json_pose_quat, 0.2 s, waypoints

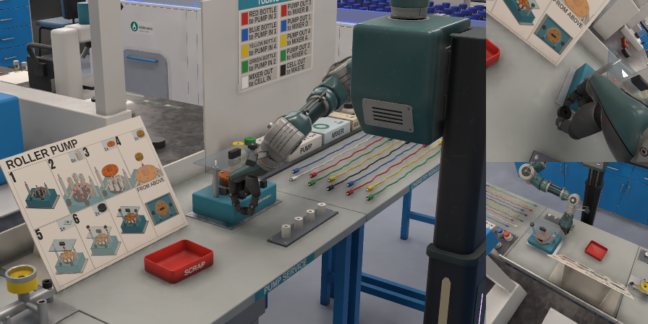R 431 20 70, -1 -1 -100, 100 -1 -1, 11, tips 17 29 124, 15 66 126, 7 45 64, -10 42 57, -22 42 51. Base. Camera -528 1342 768, 56 -76 -33, -81 -59 0
{"arm": {"position": [0.431, 0.020, 0.070], "rotation": [0.002, 0.711, 0.703, -0.008], "gripper": 0.011, "thumb": [0.017, 0.029, 0.124], "index": [0.015, 0.066, 0.126], "middle": [0.007, 0.045, 0.064], "ring": [-0.010, 0.042, 0.057], "little": [-0.022, 0.042, 0.051]}, "base": [0.000, 0.000, 0.000]}

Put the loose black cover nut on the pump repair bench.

{"arm": {"position": [0.429, 0.020, 0.017], "rotation": [0.002, 0.711, 0.703, -0.007], "gripper": 0.000, "thumb": [0.017, 0.041, 0.121], "index": [0.017, 0.054, 0.122], "middle": [0.007, 0.045, 0.063], "ring": [-0.010, 0.044, 0.056], "little": [-0.021, 0.042, 0.052]}, "base": [-0.001, 0.000, 0.000]}
